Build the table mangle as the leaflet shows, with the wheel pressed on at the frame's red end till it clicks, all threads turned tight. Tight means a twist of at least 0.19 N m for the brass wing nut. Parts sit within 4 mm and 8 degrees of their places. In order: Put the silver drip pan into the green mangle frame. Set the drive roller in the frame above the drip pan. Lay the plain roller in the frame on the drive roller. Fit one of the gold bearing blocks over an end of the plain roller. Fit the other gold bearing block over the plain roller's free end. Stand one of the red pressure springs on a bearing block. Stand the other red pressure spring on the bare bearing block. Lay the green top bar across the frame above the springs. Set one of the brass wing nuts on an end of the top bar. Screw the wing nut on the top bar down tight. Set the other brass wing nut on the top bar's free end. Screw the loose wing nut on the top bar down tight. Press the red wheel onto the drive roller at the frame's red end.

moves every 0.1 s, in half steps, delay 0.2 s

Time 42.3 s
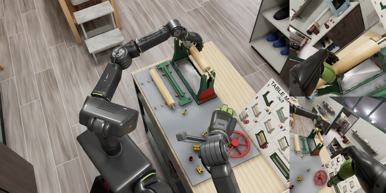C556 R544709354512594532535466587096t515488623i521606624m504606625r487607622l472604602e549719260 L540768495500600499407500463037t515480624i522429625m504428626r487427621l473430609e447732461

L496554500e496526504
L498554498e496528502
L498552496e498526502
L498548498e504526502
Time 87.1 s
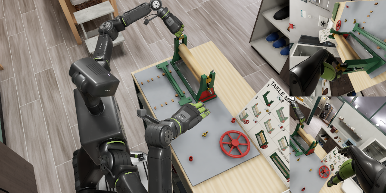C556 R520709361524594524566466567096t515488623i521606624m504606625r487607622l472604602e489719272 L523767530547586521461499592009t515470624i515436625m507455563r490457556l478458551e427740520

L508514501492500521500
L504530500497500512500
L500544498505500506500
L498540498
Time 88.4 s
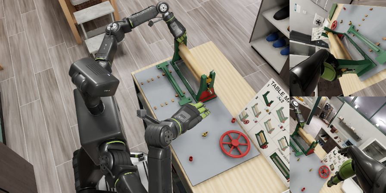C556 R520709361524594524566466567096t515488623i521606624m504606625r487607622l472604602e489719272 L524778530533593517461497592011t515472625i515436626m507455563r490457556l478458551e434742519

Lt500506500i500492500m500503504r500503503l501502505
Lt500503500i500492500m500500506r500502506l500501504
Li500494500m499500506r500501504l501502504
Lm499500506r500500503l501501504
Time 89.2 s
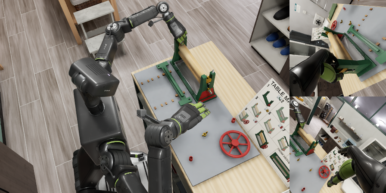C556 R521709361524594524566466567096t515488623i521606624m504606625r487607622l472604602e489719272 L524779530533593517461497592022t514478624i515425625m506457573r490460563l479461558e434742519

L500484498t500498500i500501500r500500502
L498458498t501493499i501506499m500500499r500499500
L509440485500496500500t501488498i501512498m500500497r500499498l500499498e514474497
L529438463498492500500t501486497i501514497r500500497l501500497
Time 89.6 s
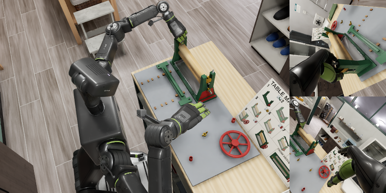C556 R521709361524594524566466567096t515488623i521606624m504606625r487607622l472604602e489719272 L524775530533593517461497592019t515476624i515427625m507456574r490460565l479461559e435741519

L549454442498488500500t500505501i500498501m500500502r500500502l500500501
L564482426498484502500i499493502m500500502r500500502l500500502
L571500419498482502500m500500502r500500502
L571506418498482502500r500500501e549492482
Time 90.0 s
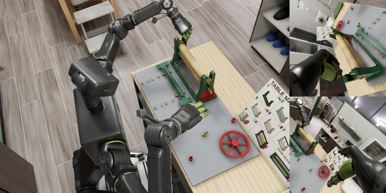C556 R520709361524594524566466567096t515488623i521606624m504606625r487607622l472604602e489719272 L537766517529594519451498587016t515474624i515431625m507456573r490460565l479461559e442737517

L569506420498482500500e552488479
L569502420498482500500e554490473
L569504418498482500500e560490469
L569504418498482500500e563492462
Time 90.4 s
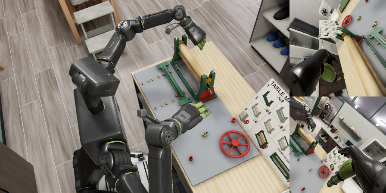C556 R521709361524594524566466567096t515488623i521606624m504606625r487607622l472604602e489719272 L553768499525595521440498580018t515477625i515430626m507457574r490460566l479461559e453735512

L569504420498484500500e564492456
L569508420498484500500e570490448
L565510418498482500500
L559518415498482500500
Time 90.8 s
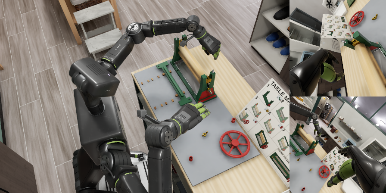C556 R521710361524594524566466567096t515488623i521606624m504606625r487607622l472604602e489719272 L568770481521595523430498571018t515477625i515430626m507457574r490460566l479461559e468732502

L553524413496484500500
L545534414498484500500
L537544412498486500500e543506444
L527550413498488500500
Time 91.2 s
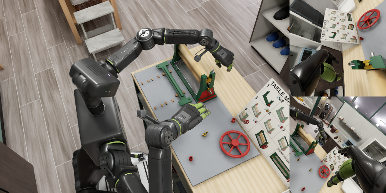C556 R521709360524594524566466567096t515488623i521606624m504606625r487607622l472604602e489719272 L579776464517596523422499563018t515477625i515430626m507457574r490460566l479461559e480733489

L519554414498488500500
L513560417498488498500
L509564417498490498500
L505564417498490500500e525520446
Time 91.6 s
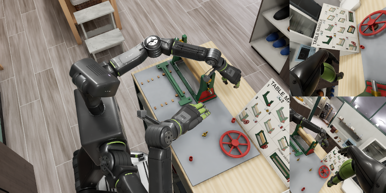C556 R521709360524594525566466567096t515488623i521606624m504606625r487607622l472604602e489719272 L584788445514596523417499555018t515477625i515430626m507457574r490460566l479461559e488736478

L505564419500490500500
L507562419500490498500
L504558427498490498500
L503546440498492500500
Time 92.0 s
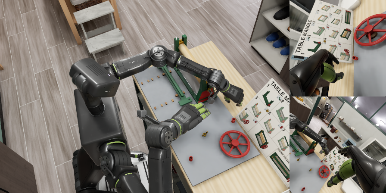C556 R521709360524594525566466567096t515488623i521606624m504606625r487607622l472604602e489719272 L586805424512596524412500548018t515477625i515430626m507457574r490460566l479461559e494742465

L501530462
L499510486
hold
L496496502
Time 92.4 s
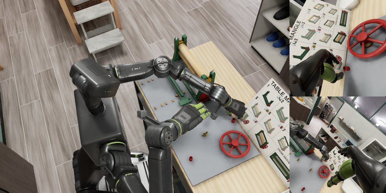C556 R521709360524594525566466567096t515488623i521606624m504606625r487607622l472604602e489719272 L587810417511597523411499546018t515477625i515430626m507457574r490460566l479461559e496746456

hold
hold
hold
hold
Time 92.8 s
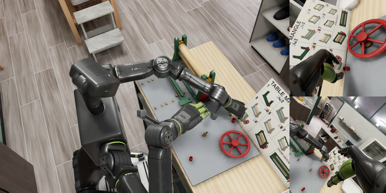C556 R521709360524594525566466567096t515488623i521606624m504606625r487607622l472604602e489719272 L587810417511597523411500546018t515477625i515430626m507457574r490460566l479461559e496746456

L496498504
L495498506
hold
hold
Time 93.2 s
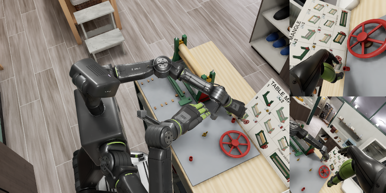C556 R521709360524594525566466567096t515488623i521606624m504606625r487607622l472604602e489719272 L586810417511597523411499546018t515477625i515430626m507457574r490460566l479461559e496746457

hold
L498518500
L498540502
L496544502
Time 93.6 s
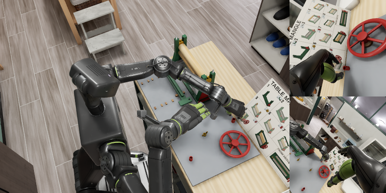C556 R521709360524594525566466567096t515488623i521606624m504606625r487607622l472604602e489719272 L586812417511597523411500546018t515477625i515430626m507457574r490460566l479461559e496747456

L498532502500498498500
L496516502
L496502502
hold
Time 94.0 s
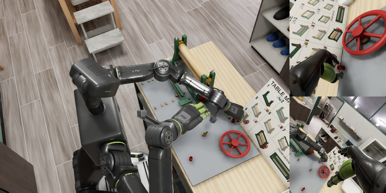C556 R521709360524594525566466567096t515488623i521606624m504606625r487607622l472604602e489719272 L587820417512597523411500545018t515477625i515430626m507457574r490460566l479461559e496752455

L496498500
Lt500494500i500506500
hold
Lt500494500i500506500
Lt500495500i501506500
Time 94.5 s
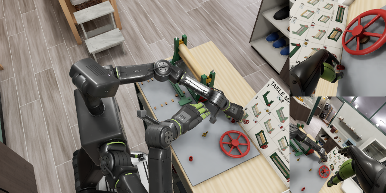C556 R521709360524594525566466567096t515488623i521606624m504606625r487607622l472604602e489719272 L586820417512597523411500545011t515472625i515435626m507457574r490460566l479461559e496752455

Lt500496500i501506500
Lt500495500i501506500
Lt500498499i500503499
Lt500494498i500507498m500500499r500500499l500500499
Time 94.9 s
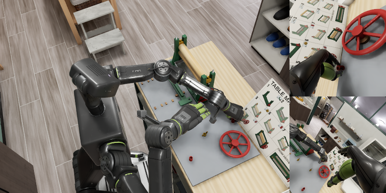C556 R521709360524594525566466567096t515488623i521606624m504606625r487607622l472604602e489719272 L586820417512597523411500545005t515468625i516439626m507457574r490460566l479461559e496752455

Lt501490497i502511496m500500497r500500497l501500497
Lt501489497
Lt501489497i502511497m500500497r500500497l501499497
Lt501488497i501510497m500500497r500500497l500500498
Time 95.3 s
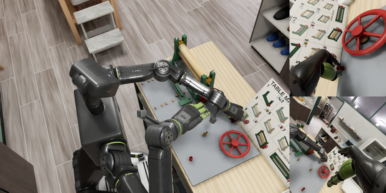C556 R521709360524594525566466567096t515488623i521606624m504606625r487607622l472604602e489719272 L586820417512597523411500545004t515468624i517441626m507456571r490460563l479461557e496752455

Lm500500497l500500498
Lt502489497m500500497r500500497l500500498
hold
L496492502m500500497r500499497l500499498
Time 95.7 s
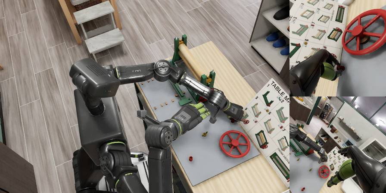C556 R521709360524594525566466567096t515488623i521606624m504606625r487607622l472604602e489719272 L586820417512597523411500545004t515468624i516441626m507456567r490460560l479460554e496752455

L496472502500502500500
L492446503500504500500m500500497r500499498l500499498
L475424508500514500500
L455416516500524500500
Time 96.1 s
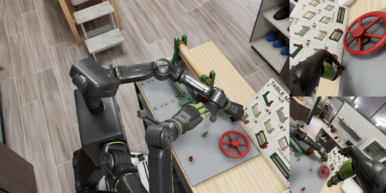C556 R521709360524594525566466567096t515488623i521606624m504606625r487607622l472604602e489719272 L586814418512596523411500546004t515468625i516441626m507456565r490459558l479459552e496749457

L446410521498530500500m500499499r499499499l500499499
L444412525498532500500
L444416527500532502500
L447416533500532502500
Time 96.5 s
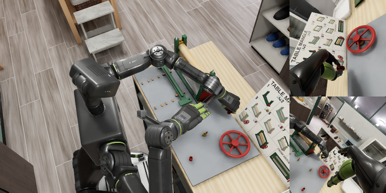C556 R521709361524594525566466567096t515488623i521606624m504606625r487607622l472604602e489719272 L575793422518596519425501566004t515468625i516441626m507455563r490458556l478458551e490739474

L450420543498530502500
L451426555498528502500
L456430566500526502500e458484552
L460438574500524502500e458482546
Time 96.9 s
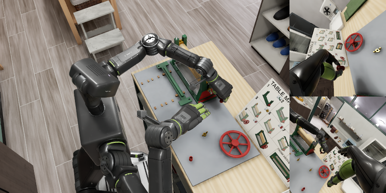C556 R521709360524594525566466567096t515488623i521606624m504606625r487607622l472604602e489719272 L566778430521597515439501579004t515468625i516441626m507455563r490458556l478458551e482734488

L465444579500522500500
L465448585500520500500
L467452587498518502500
L471460581498516502500
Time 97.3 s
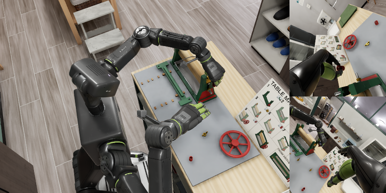C556 R521709360524594525566466567096t515488623i521606624m504606625r487607622l472604602e489719272 L558766447524596512453500588004t515468625i516441626m507455563r490458556l478458551e472732498

L482486552500512502500
L492512521
L498516502
hold
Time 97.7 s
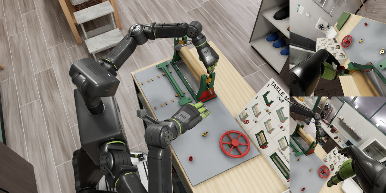C556 R521709361524594524566466567096t515488623i521606624m504606625r487607622l472604602e489719272 L554763459523597509461501592004t515468625i516441626m507455563r490458556l478458551e468733502

hold
hold
hold
L498502500502500500500
L500508500502500502500
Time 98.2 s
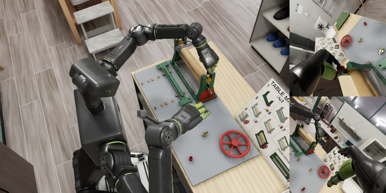C556 R521709361524594525566466567096t515488623i521606624m504606625r487607622l472604602e489719272 L555763459523597510461500592004t515468625i516441626m507455563r490458556l478458551e468733502

L500512498
L500514498
L498520500502500500500e496504502
L496524500e498502502
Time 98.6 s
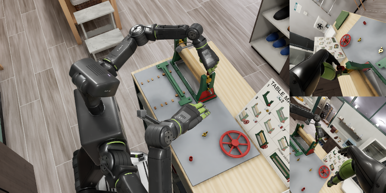C556 R521709361524594525566466567096t515488623i521606624m504606625r487607622l472604602e489719272 L555766459522597511461499592004t515468625i516441626m507455563r490458556l478458551e469734501

L496520500
L496518500
L498514502
L498510502t503489497r500499499
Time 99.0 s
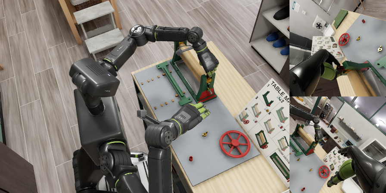C556 R521709361524594525566466567096t515488623i521606624m504606625r487607622l472604602e489719272 L555771459522597511461498592004t515468625i516441626m507455563r490458556l478458551e468736502

hold
hold
hold
Lt501494498i501505498
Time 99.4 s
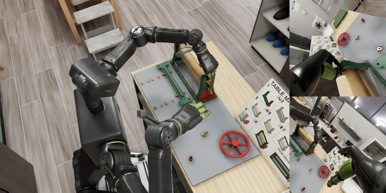C556 R521709361524594525566466567096t515488623i521606624m504606625r487607622l472604602e489719272 L555773459522597511461498592005t516468625i516441626m507455563r490457556l478458551e468736502

Lt499500500i500501500
Lt500502500i500498500
Lt500504500i500496500
Lt500508500i499491500m500500502r500501502l500501501
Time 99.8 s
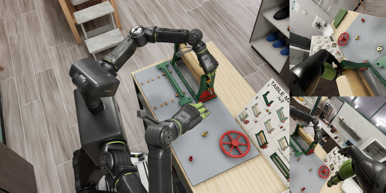C556 R521709361524594525566466567096t515488623i521606624m504606625r487607622l472604602e489719272 L555773459522597511461498592007t516470625i516439626m507455563r490457556l478458551e468736502

Lt499506500i499492500m500503504r500502506l501503503
Lt499503500i499496500m499501507r500501504l500501504
Lm499500506r500501503l500501503
Lm500499505r500501505l501501505
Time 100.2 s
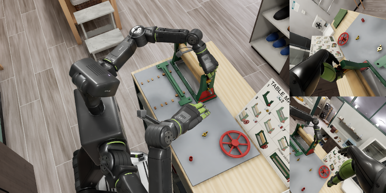C556 R521709361524594525566466567096t515488623i521606624m504606625r487607622l472604602e489719272 L555773459522597511461498592016t516476625i515431626m507457567r490459560l478460554e468736502

Lt500499500m500500505
Lm500500502r500500504l501500504
Lm500500502
hold
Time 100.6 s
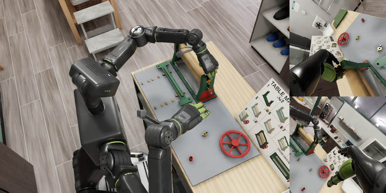C556 R521709361524594525566466567096t515488623i521606624m504606625r487607622l472604602e489719272 L555773459522597511461498592016t515475625i515431626m506457573r490460566l479461559e468736502

hold
L496472498t499502500i500499500
L493448493
L485454461
L474478428t500501500
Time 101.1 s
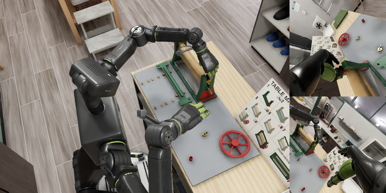C556 R521709361524594524566466567096t515488623i521606624m504606625r487607622l472604602e489719272 L554766457522597511460498592018t515476625i515430626m507457574r490460566l479461560e468734502

L468500408e507488491
L466516405e511492489
L466528409e515498487
L468538412e517502484
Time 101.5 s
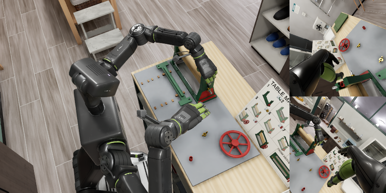C556 R521709360524594525566466567096t515488623i521606624m504606625r487607622l472604602e489719272 L548767440522597512461498592018t515477625i515430626m507457574r490460566l479461560e470731500

L470546414
L471548416498500498500
L471550416
L471550418
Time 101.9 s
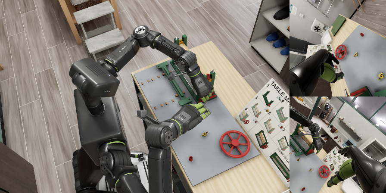C556 R521709360524594525566466567096t515488623i521606624m504606625r487607622l472604602e489719272 L542777420522597511461498592018t515477625i515430626m507457574r490460566l479461560e475732495

L471550416
L471550418e536510455
L471550418e536512451
L471550418498500498500e537518443
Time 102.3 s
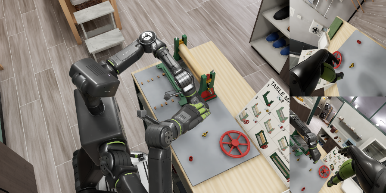C556 R521709360524594525566466567096t515488623i521606624m504606625r487607622l472604602e489719272 L535790399522597511461499592018t515477625i515430626m507457574r490460566l479461560e483735486

L471550418e535530443
L471548418e534532435
L471550418500500498500
L471548420
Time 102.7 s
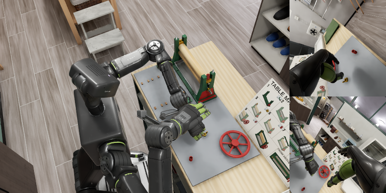C556 R521710360524594525566466567096t515488623i521606624m504606625r487607622l472604602e489719272 L529802380523597510461499592018t515477625i515430626m507457574r490460566l479461560e491740473

L476540432
L482532449
L488516475498500498500
L494502495
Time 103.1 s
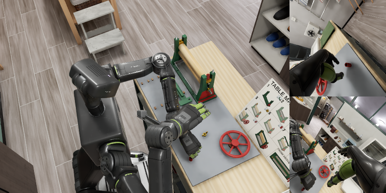C556 R521709360524594525566466567096t515488623i521606624m504606625r487607622l472604602e489719273 L525809367523597511461499592018t515477625i515430626m507457574r490460566l479461560e495748460

hold
L498498502
hold
hold
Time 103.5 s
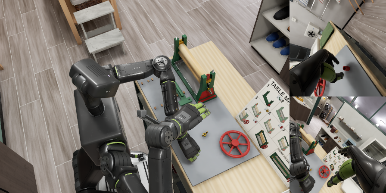C556 R521709361524594524566466567096t515488623i521606624m504606625r487607622l472604602e489719273 L525810366524597510461500592018t515477625i515430626m507457574r490460566l479461560e495749459

L498518500
L498538500
L498542502
L498532502
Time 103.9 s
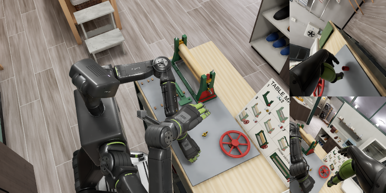C556 R521709360524594525566466567096t515488623i521606624m504606625r487607622l472604602e489719273 L525816366524597510461500592018t515477625i515430626m507457574r490460566l479461560e495752458

L498516502
hold
hold
hold
